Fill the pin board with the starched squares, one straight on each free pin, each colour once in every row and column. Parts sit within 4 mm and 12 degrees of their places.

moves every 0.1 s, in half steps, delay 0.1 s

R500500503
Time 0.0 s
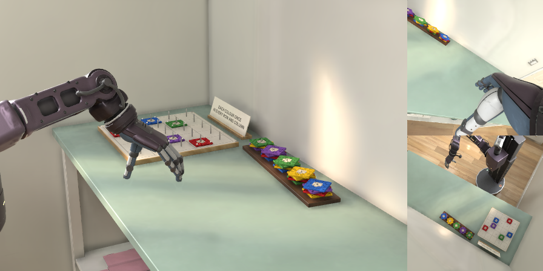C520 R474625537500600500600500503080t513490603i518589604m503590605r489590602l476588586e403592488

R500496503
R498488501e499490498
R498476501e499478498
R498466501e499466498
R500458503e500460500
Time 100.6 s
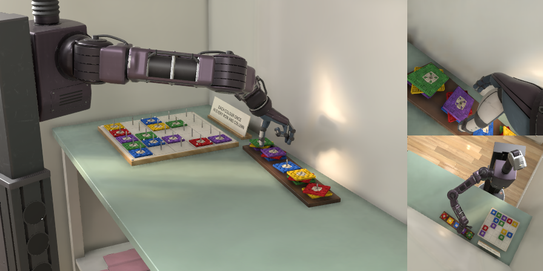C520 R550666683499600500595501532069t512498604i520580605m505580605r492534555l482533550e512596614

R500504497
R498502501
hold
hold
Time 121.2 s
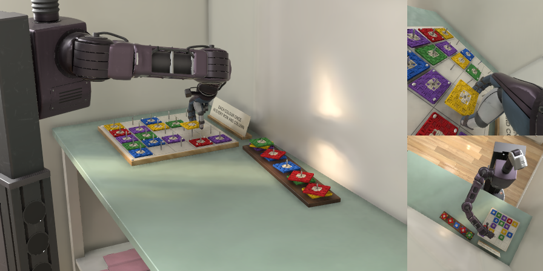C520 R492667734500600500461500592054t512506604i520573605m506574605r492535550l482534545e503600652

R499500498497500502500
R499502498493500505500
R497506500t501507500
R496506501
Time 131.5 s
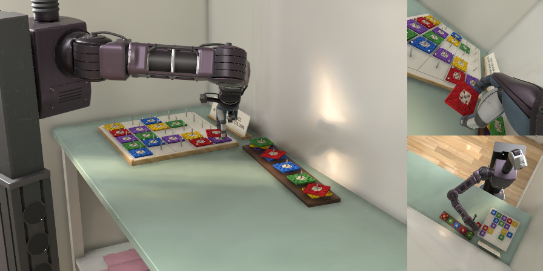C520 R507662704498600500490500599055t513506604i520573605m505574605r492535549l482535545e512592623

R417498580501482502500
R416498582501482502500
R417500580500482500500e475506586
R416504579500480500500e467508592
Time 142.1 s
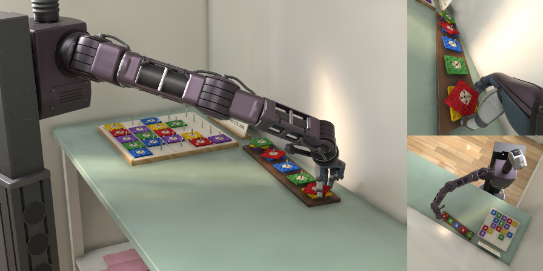C520 R574674623500600500545500589054t512506604i520572605m505573605r492534551l482534546e506603592

R497474500
R498468501t501506500r500501499l500501499
R497464502
R494468512
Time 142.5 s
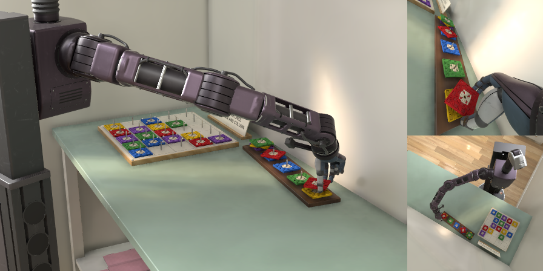C520 R574669623500600500545500589054t512505604i520572605m505573605r492534550l482534545e506600589

R486474529500498500500
R478478552500496500500
R470478572500496500500
R462482588
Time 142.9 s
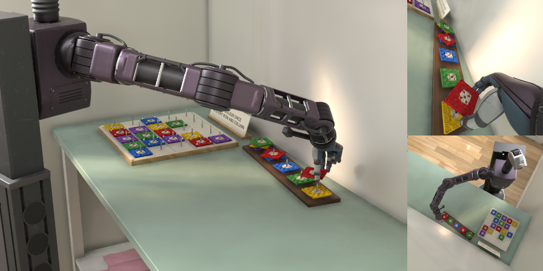C520 R572664630500600500543500590054t513505604i520572605m505573605r492535550l482534545e505596587

R457490599
R453496604
R452498602500502500500
R450498599500504500500
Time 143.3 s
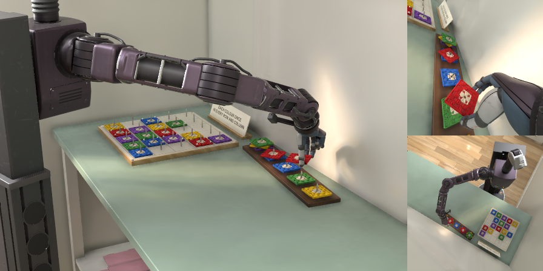C520 R563662651500600500543500590054t513505604i520572605m505573605r492535550l482534545e507594591

R447498599503506500500
R444498598503510500500
R442498598500512500500
R440498596500514500500
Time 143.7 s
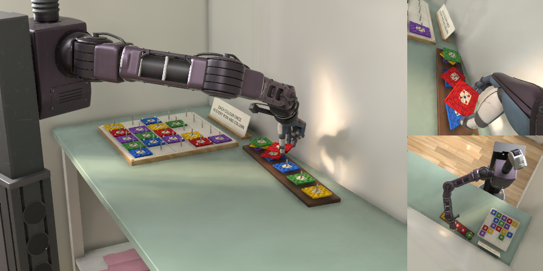C520 R553662671500600500547500588054t513505604i520572605m505573605r492535550l482534545e510592600

R439498597500516500500
R439498594500518500500
R438500593500520500500e504506568
R436500589500522500500e501508578
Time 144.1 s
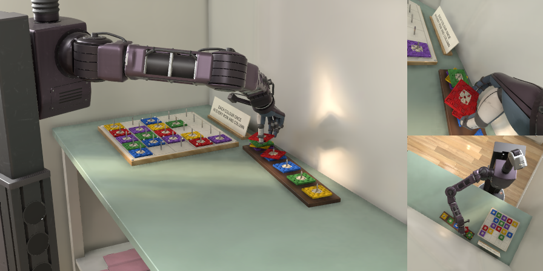C520 R541662691500600500557500582054t513505604i520572605m505573605r492535550l482534545e512593614

R431498590502524499500e497512578
R430498588502528499500e491516587
R429498587500530500500e484516592
R428500585501530502500e476518598
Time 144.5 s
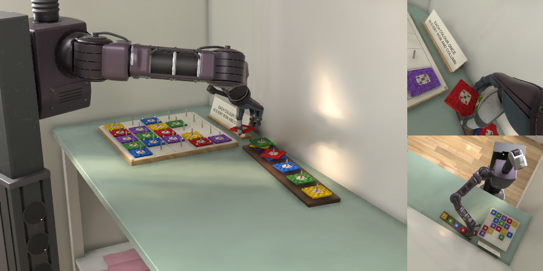C520 R527662710500600500571500570054t513505604i520572605m505573605r492535550l482534545e510596632

R425504585501532502500e468516604
R428506578500532500500
R434508569499530498500
R446512555500524500500
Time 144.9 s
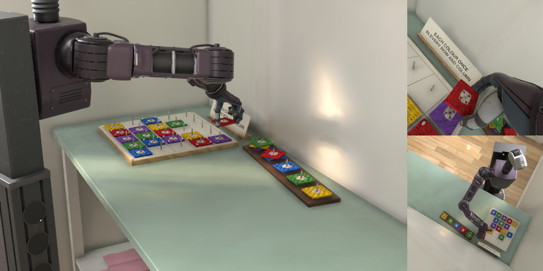C520 R513663728500600500585500553054t513505604i520572605m505573605r492535550l482534545e502600653

R459514539500518500500e463512555
R473514524502512499500e473500541
R485512513502506499500e484494526
R492506506
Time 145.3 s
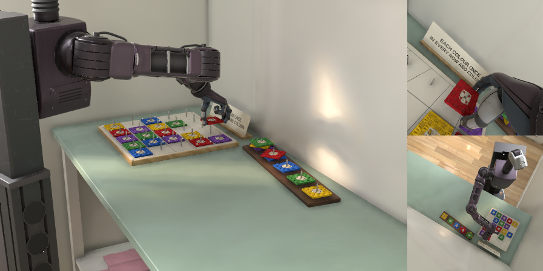C520 R505666735500600500591500542054t513505604i520572605m505573605r492535550l482534545e497601662

R496500501500502500500
R497498500
hold
hold
